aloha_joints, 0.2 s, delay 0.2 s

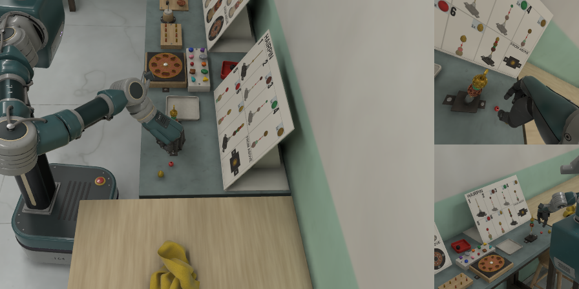R joints 102 74 -112 131 -132 68 -99, 472 -242 77, 2 4 -100, 97 -24 1, 15, tips 15 26 124, 16 68 126, 6 43 74, -10 40 66, -21 39 60. Torso joints 662. Base. Camera 560 -1099 1069, 4 66 -75, 100 4 8
[1.780, 1.296, -1.951, 2.282, -2.299, 1.186, -1.721, 0.16, 0.015, 0.026, 0.124, 0.016, 0.068, 0.126, 0.006, 0.043, 0.074, -0.010, 0.040, 0.066, -0.021, 0.039, 0.060, 0.662, 0.000, 0.000, 0.000]

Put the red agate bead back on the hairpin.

[1.740, 1.316, -1.981, 2.238, -2.321, 1.078, -1.882, 0.15, 0.015, 0.025, 0.124, 0.015, 0.068, 0.126, 0.006, 0.044, 0.074, -0.010, 0.040, 0.065, -0.021, 0.039, 0.060, 0.662, 0.000, 0.000, 0.000]
